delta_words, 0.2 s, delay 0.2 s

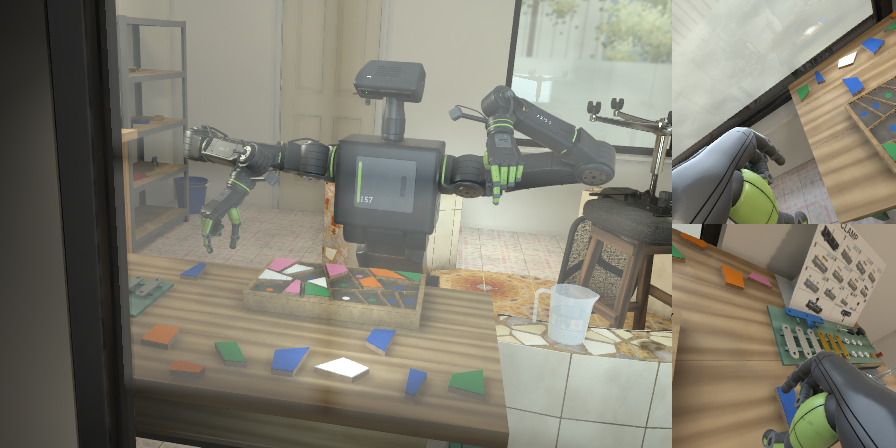R -251 480 1438, 1 100 -1, -76 0 -65, 30, tips 15 16 125, 15 77 125, 6 43 74, -10 40 66, -22 39 59. L 367 315 1388, 1 100 0, 4 0 100, 39, tips 15 -10 124, 14 -84 125, 6 -44 74, -10 -40 66, -22 -39 59. Base. Camera 559, 1 28 96, 100 -5 0

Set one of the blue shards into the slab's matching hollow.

R left 48 down 26 away 7 tipaway 1 cw 40 tipleft 1 open 1t500500500i500500500m500500500r500500500l500500500 L right 0 tipaway 0 open 1t500500500i500500500m500500500r500500500l500500500 B500500500
